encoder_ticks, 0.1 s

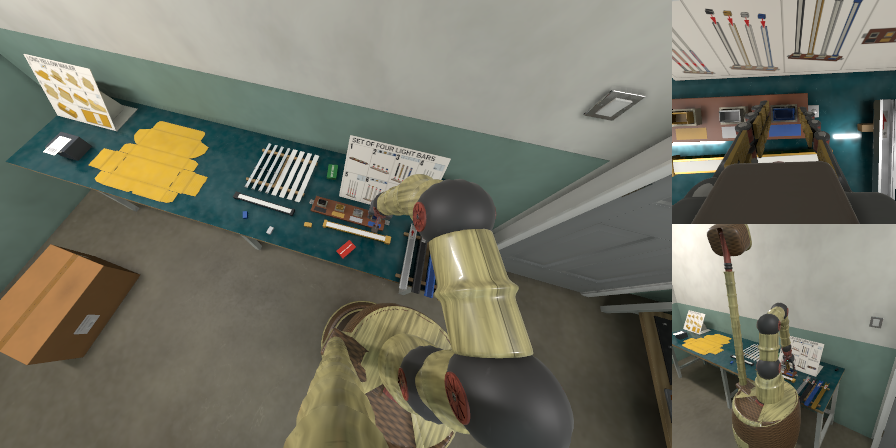R joints -35 8 70 76 -35 10 54, 509 296 793, 30 8 -95, 24 -97 -1, 46. Torso joints 256. Base. Head 31 66. Camera 28 227 1723, 34 21 -92, 52 -85 0
1654,2143,2840,2916,1649,2164,2667,46,256,0,0,2048,2405,2800

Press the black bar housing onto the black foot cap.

1654,2133,2812,2947,1668,2171,2646,46,256,0,0,2048,2405,2800
